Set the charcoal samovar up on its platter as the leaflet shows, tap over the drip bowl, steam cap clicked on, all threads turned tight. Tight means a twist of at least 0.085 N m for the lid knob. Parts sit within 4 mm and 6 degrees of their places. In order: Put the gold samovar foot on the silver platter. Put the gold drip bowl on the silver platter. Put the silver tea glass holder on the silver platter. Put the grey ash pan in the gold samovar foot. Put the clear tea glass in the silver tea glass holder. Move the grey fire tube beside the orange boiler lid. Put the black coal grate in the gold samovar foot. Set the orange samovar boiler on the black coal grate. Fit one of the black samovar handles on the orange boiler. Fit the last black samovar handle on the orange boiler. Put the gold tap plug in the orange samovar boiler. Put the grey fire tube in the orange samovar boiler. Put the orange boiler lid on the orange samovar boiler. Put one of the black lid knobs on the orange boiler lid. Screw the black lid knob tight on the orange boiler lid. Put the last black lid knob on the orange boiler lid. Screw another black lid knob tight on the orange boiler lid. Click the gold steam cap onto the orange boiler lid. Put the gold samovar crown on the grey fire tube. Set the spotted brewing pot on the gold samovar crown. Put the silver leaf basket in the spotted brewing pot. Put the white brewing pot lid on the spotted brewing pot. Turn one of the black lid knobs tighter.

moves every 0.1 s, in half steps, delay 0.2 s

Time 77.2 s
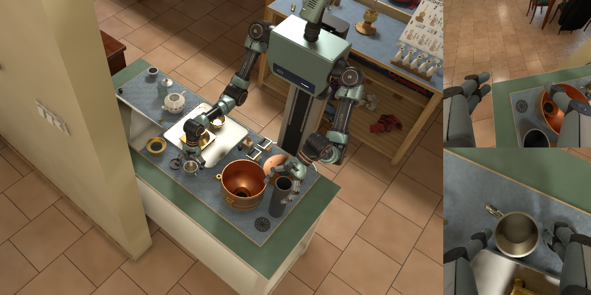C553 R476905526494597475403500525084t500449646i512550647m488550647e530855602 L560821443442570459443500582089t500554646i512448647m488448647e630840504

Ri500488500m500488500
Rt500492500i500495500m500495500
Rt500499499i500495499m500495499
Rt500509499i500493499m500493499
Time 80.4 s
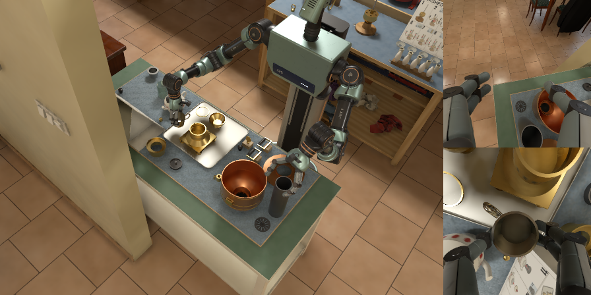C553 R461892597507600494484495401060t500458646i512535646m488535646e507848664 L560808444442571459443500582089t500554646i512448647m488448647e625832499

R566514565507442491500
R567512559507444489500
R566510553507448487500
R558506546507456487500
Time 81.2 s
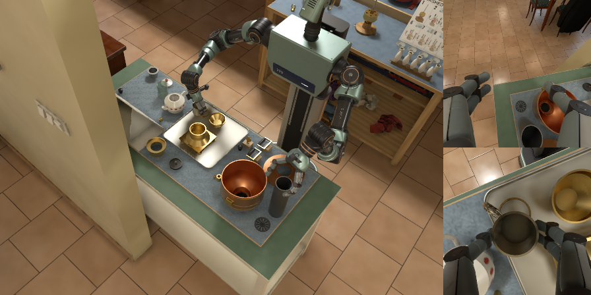C553 R485898621518598512554501416060t500458646i512535646m488535646e511838685 L560808444442571459443500582089t500554646i512448647m488448647e625832499

hold
R502498502
hold
hold
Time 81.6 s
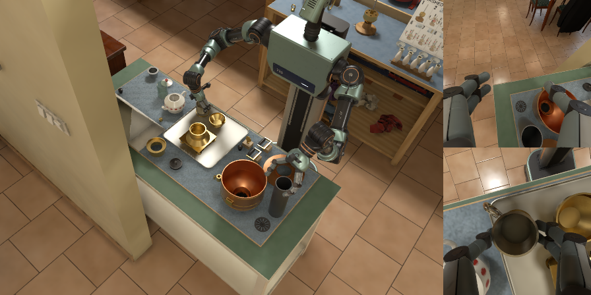C553 R488899624521597516561500421060t500458646i512535646m488535646e512837686 L560808444442571459443500582089t500554646i512448647m488448647e625832499

hold
L502498502
R504496500
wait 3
R502500502
R502504502
R504508500500498500500
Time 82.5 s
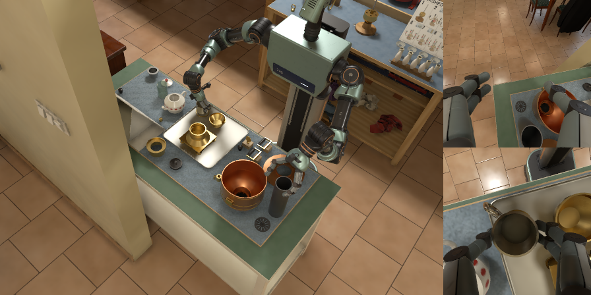C553 R489899624521597516561500421060t500458646i512535646m488535646e512838686 L560808444442571459443500582089t500554646i512448647m488448647e625832499

R504508500
R502508500
R502508502
R502508502
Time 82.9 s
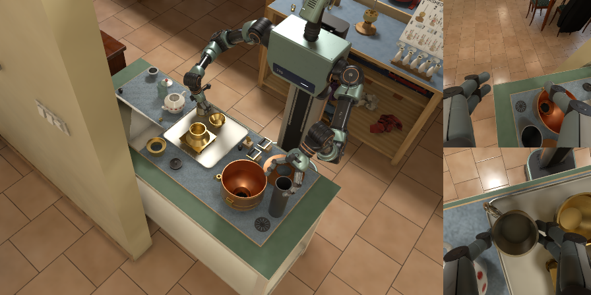C553 R489901623521597516561500421060t500458646i512535646m488535646e513840685 L560808444442571459443500582089t500554646i512448647m488448647e625832499

R502508502
R502508502
R502504502500500502500
hold
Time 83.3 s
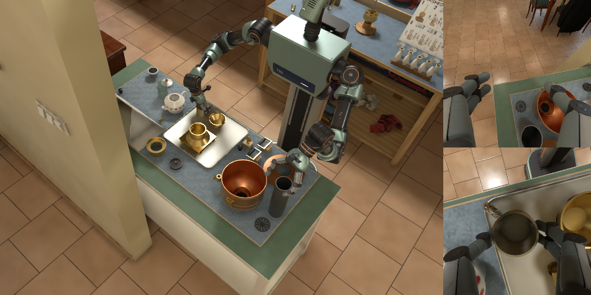C553 R489904624521597516561500421060t500458646i512535646m488535646e515842684 L560808444442571459443500582089t500554646i512448647m488448647e625832499

R502498500500500500500
hold
hold
R502498502
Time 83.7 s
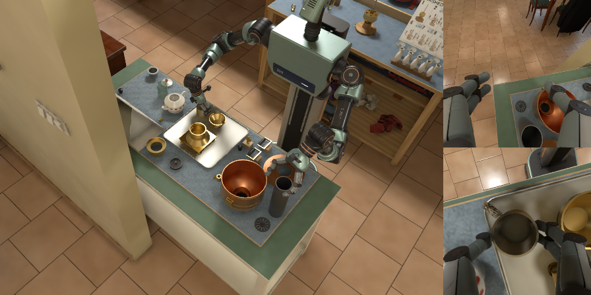C553 R489904623520597516561500421060t500458646i512535646m488534646e515843684 L560808444442571459443500582089t500554646i512448647m488448647e625832499

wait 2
Rt500509499i500492499m500492499
Rt500501500i500499500m500499500
Rt500499500i500502500m500502500
Rt500498500i500503500m500503500
Rt500497500i500504500m500504500
Rt500494500i500509500m500509500
Rt500496500
Rt500500499
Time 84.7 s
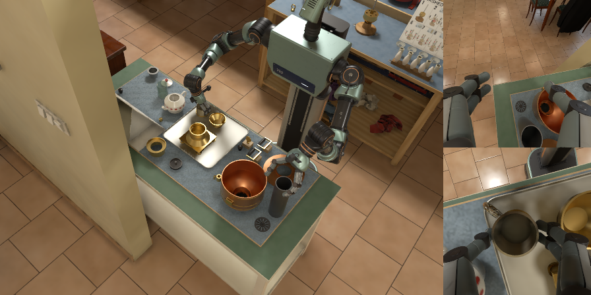C553 R489904624520597516561500421068t500454646i512539646m488538646e515842684 L560808444442571459443500582089t500554646i512448647m488448647e625832499

Rt500502500i500502500
hold
R498484498
R493462495
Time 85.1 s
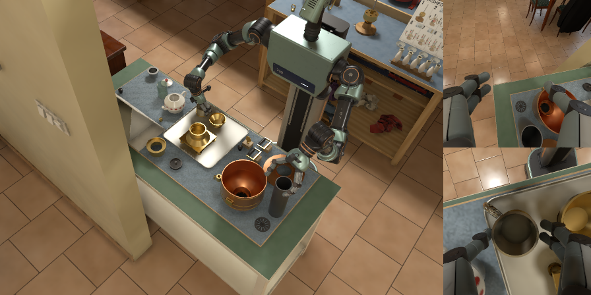C553 R489904624520597516561500421076t500453645i512546646m488545646e515842684 L560808444442571459443500582089t500554646i512448647m488448647e625832499

R484454488500508502500t500503500i500498500m500498500
R477468476500520502500t500506500i500495500m500495500
R468484467500534502500t500501500i500499500m500499500
R461492460498546504500t500506500i500495500m500495500
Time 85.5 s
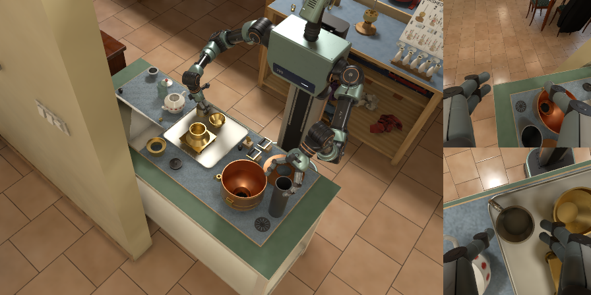C553 R485897620520597515556501417071t500455646i512544646m488544646e511840682 L560808444442570459443500582089t500554646i512448647m488448647e625832499

R454494453499554506500t500502500i500497500m500498500
R448492448499560508500t500505500i500496500m500496500
R445492446499562508500t500502500i500497500
R445492446499562508500t500505499i500496500m500496500
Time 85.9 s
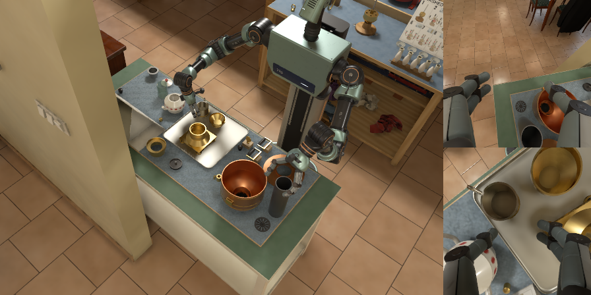C553 R475895610521598506519502402064t500459646i512540647m488540646e509846671 L560808444442571459443500582089t500554646i512448647m488448647e625832499

R449492445501562508500t500503500
R451492443501564508500t500505500i500497500m500496500
R457492441501562508500t500509499i500493499m500493499
R466492435501562508500t500502500i500498500m500499500
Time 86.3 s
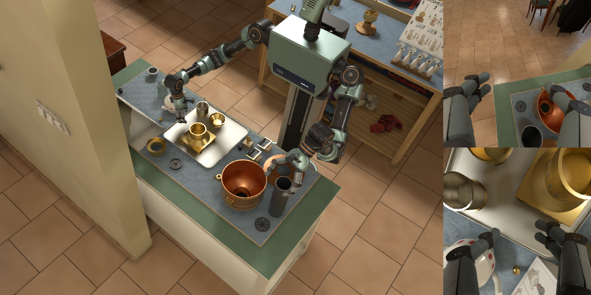C553 R463894597517598497472502404055t500464645i512536647m488536646e507850657 L560808444442571459443500582089t500554646i512448647m488448647e625832499

R480492430503562506500t500506499i500494500m500495500
R491492425505564506500t500500501i500498501m500498501
R499494424507564505500t500502500i500496500m500496500
R503494423506562503500t500502500m500498500
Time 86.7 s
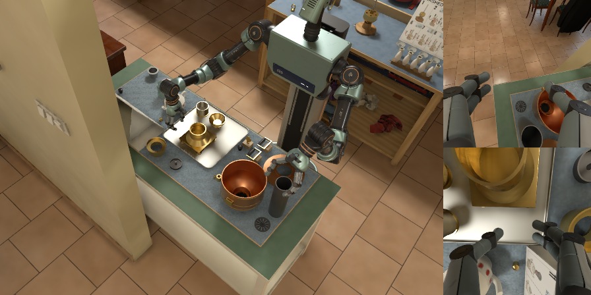C553 R458893582511599493431503428044t500470645i512531647m488531646e507852640 L560808444442571459443501582089t500554646i512448647m488448647e625832499

R503492419504562504500t500508499i500494499m500495499
R503492421504562504500t500501500i500499500m500499500
R503494421506562503500t500504499i500496499m500496499
R503494421506562503500t500501501i500498501m500498501
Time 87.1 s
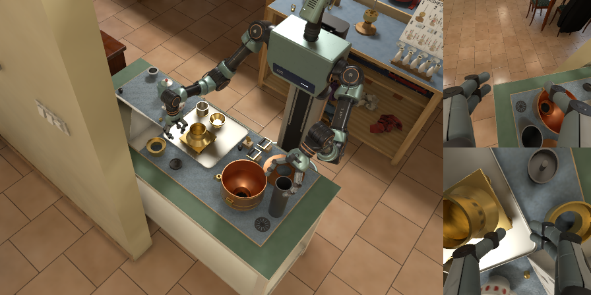C553 R458892564506600494405504468036t500474645i512527646m488528646e510852622 L560808444442571459443500582089t500554646i512448647m488448647e625832499

R503492423506562503500t500503501i500496501m500496501
R504492427506558503500t500502501i500496501m500496501
R503494435504552504500t500503500i500495500m500495500
R502494445502544504500i500497499m500498499
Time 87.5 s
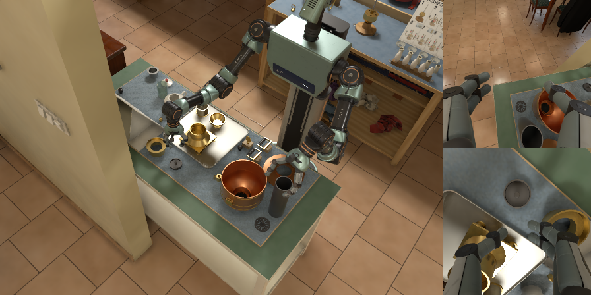C553 R458891547502600498401502514031t500476646i512524647m488525647e512845604 L560808443442571459443500582089t500554646i512448647m488448647e625832499

R503496457502534502500t500507498i500495498m500495498
R502496468502526502500t500502500i500498500m500498500
R502496482500516502500t500505498i500496499m500496499
Rt500498501i500500501m500499501
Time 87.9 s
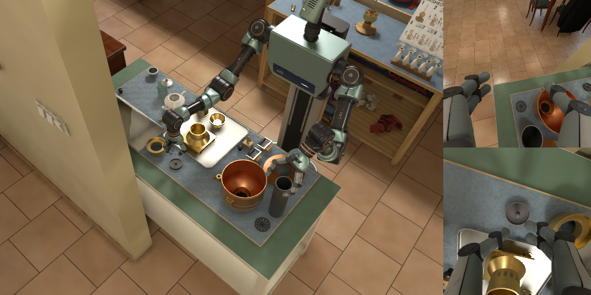C553 R458891537501600500408501539022t500481645i512519646m488520646e513839597 L560808443442570459443500582089t500554646i512448647m488448647e625832499

R500498502500502500500
hold
hold
hold
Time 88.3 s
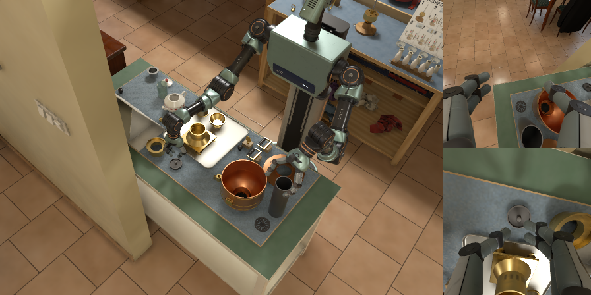C553 R458891536500600501410500543022t500480645i512519647m488519646e512837594 L560808444442570459443500582089t500554646i512448647m488448647e625833499

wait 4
R500524504
R501552506498500500500
R503560506
R502552502
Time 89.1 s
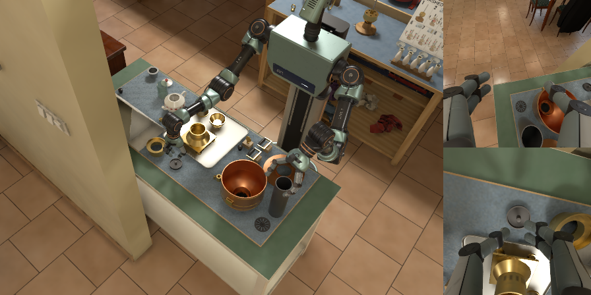C553 R458893536500600500410500543023t500480645i512519647m488519647e512837594 L560808444442570459443500582089t500554646i512448647m488448647e625832499

R502540502
R502526502
R502512502
hold
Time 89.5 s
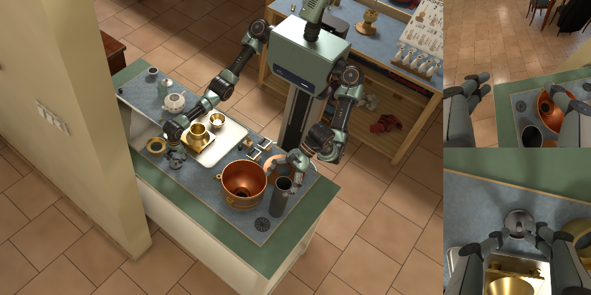C553 R458906536500600500410500543023t500480645i512519647m488519647e512837594 L560808443442571459443500582089t500554646i512448647m488448647e625832499

hold
Rt500504500i500496500m500496500
Rt500505500i500495500m500495500
Rt500505500i500495500m500495500
Rt500505500i500495500m500495500
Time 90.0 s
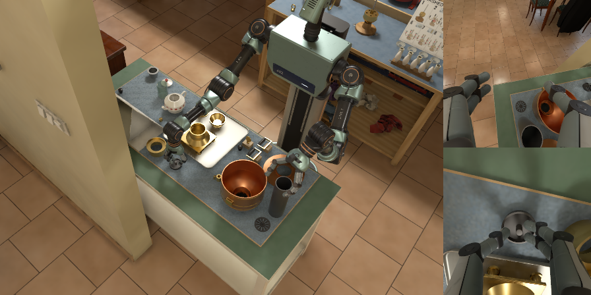C553 R458907536500600500410500543021t500480646i512518647m488518647e512837594 L560808444442570459443500582089t500554646i512448647m488448647e625832499

Rt500505500i500495500m500495500
Rt500505500i500495500m500495500
Rt500505500i500494500m500495500
R502498502t500505500i500494500m500494500
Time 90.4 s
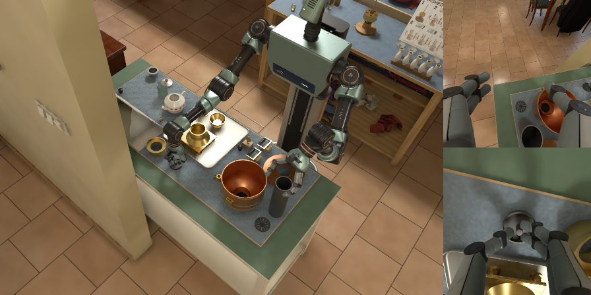C553 R458907536500600500410500543007t500488646i512511647m488511647e512837594 L560808444442571459443500582089t500554646i512448647m488448647e625832499

Rt500500499i500494500m500494500
Rt500503498i500497498m500497498
Rt500507497i500496497m500495497
hold
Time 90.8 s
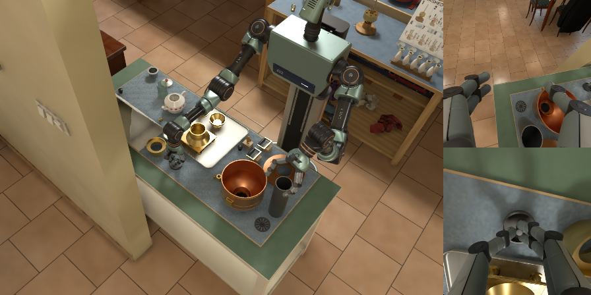C553 R458907536500600500410500543001t500490646i512508648m488509648e512837594 L560808444442570459443500582089t500554646i512448647m488448647e625832499

R502496502500500502500i500496498m500495498
Rt500507497
hold
hold
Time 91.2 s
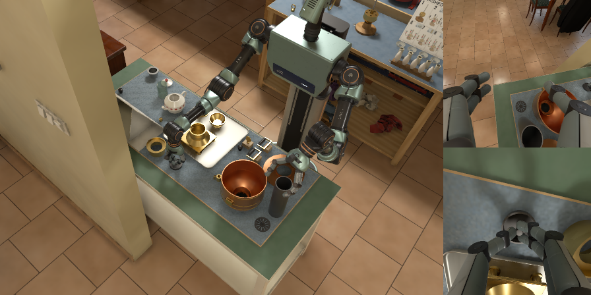C553 R458907535499600500410499543000t500491645i512507646m488508647e513837594 L560808443442571459443500582089t500554646i512448647m488448647e625832499

hold
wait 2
R502494504
hold
hold
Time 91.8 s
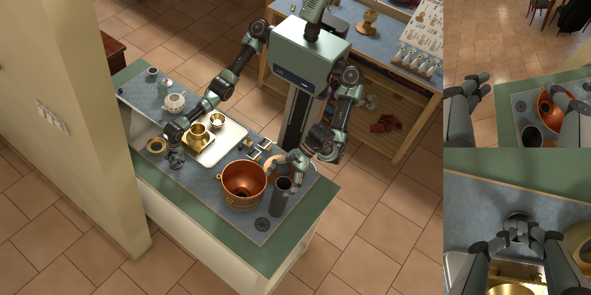C553 R458907536499600500410499543000t500491645i512507646m488508647e513837594 L560808443442571459443500582089t500554646i512448647m488448647e625832499

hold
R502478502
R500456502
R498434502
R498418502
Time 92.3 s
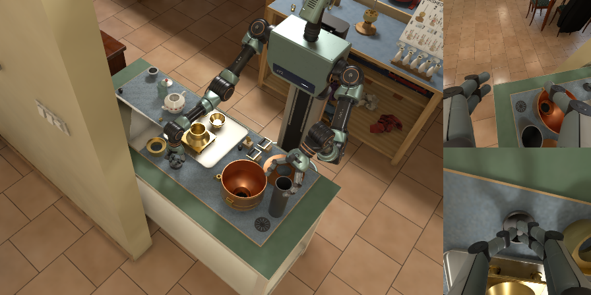C553 R458904535499600500410499543000t500491645i512507646m488508647e513838594 L560808443442571459443500582089t500554646i512448647m488448647e625832499

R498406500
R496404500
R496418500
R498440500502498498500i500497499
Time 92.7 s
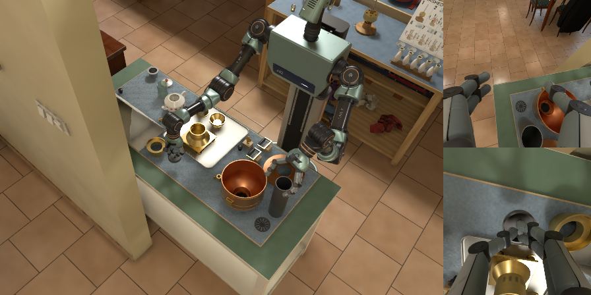C553 R457886535499600500410499543000t500494644i512506646m488507647e512836594 L560808444442571459443500582089t500554646i512448647m488448647e625832499

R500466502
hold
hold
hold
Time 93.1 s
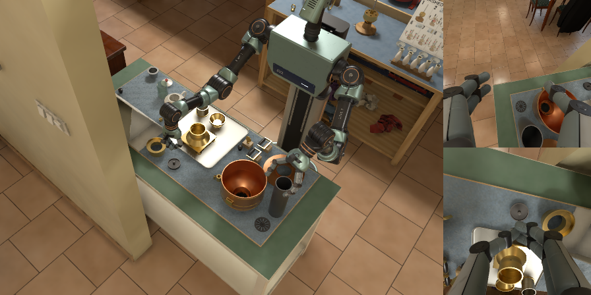C553 R457875535500600500410500543000t500495643i512504645m488505646e510833593 L560808443442570459443500582089t500554646i512448647m488448647e625832499

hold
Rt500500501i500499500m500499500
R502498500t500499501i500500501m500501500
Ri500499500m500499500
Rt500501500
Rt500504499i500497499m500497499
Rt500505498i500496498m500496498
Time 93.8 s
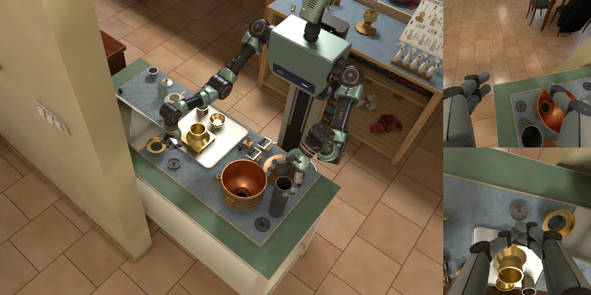C553 R457876535500600500409500543000t500494645i512505646m488505646e510833592 L560808443442571459443500582089t500554646i512448647m488448647e625832499

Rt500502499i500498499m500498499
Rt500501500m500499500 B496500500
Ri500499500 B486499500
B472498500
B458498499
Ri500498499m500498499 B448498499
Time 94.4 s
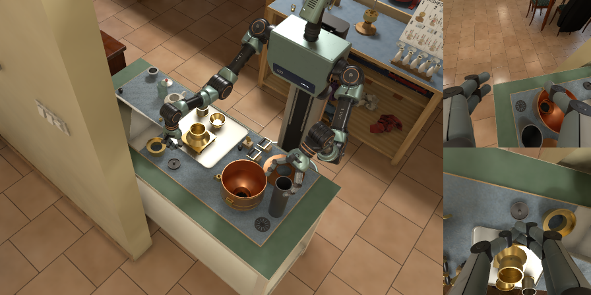C553 R458876537500600501409500542000t500495645i512505646m488505646e514833597 L562809445442571460443500582089t500554646i512448647m488448647e629833504

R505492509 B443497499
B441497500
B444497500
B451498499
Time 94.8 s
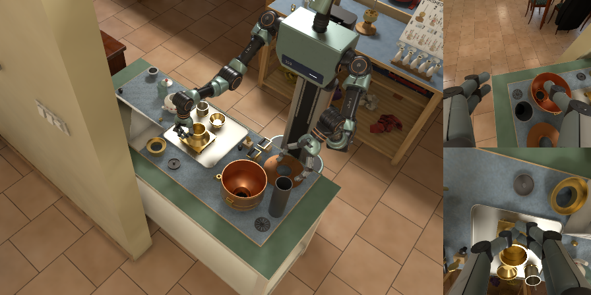C553 R473875557500600500410500543000t500495645i512504646m488505646e528833617 L577807466442570459443500582089t500554646i512448647m488448647e643833523

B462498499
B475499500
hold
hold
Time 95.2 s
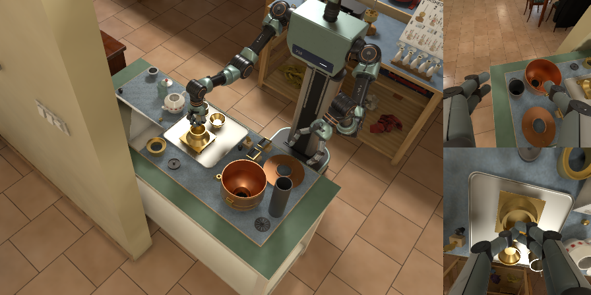C553 R485875573500600500410500543000t500495645i512504646m488505646e539832630 L588808481442570459443500582089t500554646i512448647m488448647e653832537

hold
hold
hold
hold
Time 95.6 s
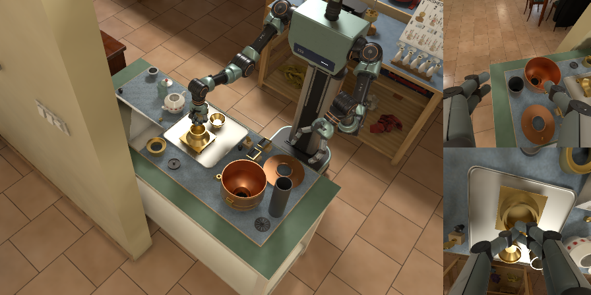C553 R485876572500600501410500543000t500495645i512504646m488505646e539833630 L587809480442571460443500582089t500554646i512448647m488448647e653832537

hold
hold
hold
hold
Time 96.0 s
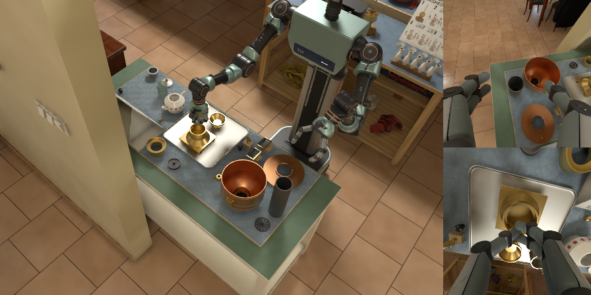C553 R486875573500600500410500543000t500495645i512504646m488505646e539833630 L589808482442570459443501582089t500554646i512448647m488448647e654833537

R501510506
R499520510498502502500
R499516510
hold
